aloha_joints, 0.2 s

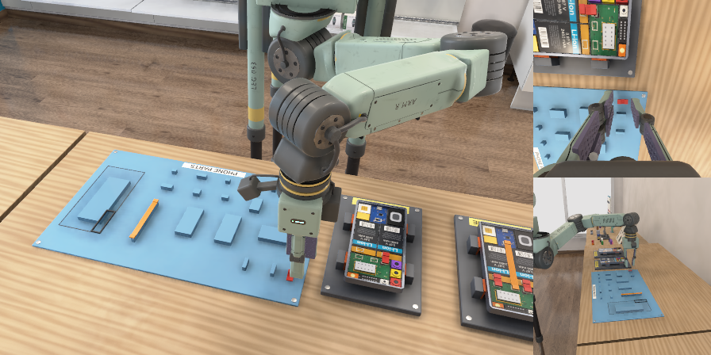R joints -66 105 79 104 72 97 47, 691 96 913, -1 0 -100, 100 5 -1, 28. Torso joints 587. Camera 1108 159 1433, -73 -20 -66, -26 97 0
[-1.149, 1.838, 1.380, 1.809, 1.260, 1.693, 0.820, 0.23, 0.587]

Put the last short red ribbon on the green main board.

[-1.148, 1.824, 1.393, 1.821, 1.276, 1.676, 0.814, 0.23, 0.587]
